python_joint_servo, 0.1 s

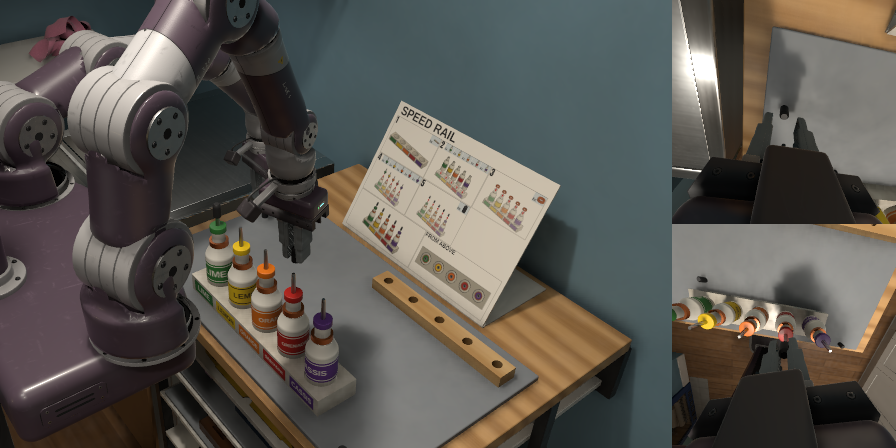R joints -20 7 36 111 0 22 -1, 367 -75 1101, 8 3 -100, 35 -94 0, 14. L joints 15 75 12 49 0 44 -15, 571 324 917, -1 0 -100, -1 -100 0, 32. Torso joints 875. Base. Camera -188 -831 1806, 53 63 -57, 78 -62 4
right.servo_j([-0.353, 0.116, 0.622, 1.932, 0.003, 0.378, -0.010])
right.gripper.move(0.014)
left.servo_j([0.256, 1.312, 0.209, 0.851, -0.007, 0.773, -0.258])
left.gripper.move(0.032)
torso.move(0.875)
base.move(0.000, 0.000, 0.000)

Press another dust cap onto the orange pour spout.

right.servo_j([-0.355, 0.121, 0.636, 1.940, 0.003, 0.351, -0.008])
right.gripper.move(0.000)
left.servo_j([0.254, 1.362, 0.194, 0.811, -0.007, 0.777, -0.256])
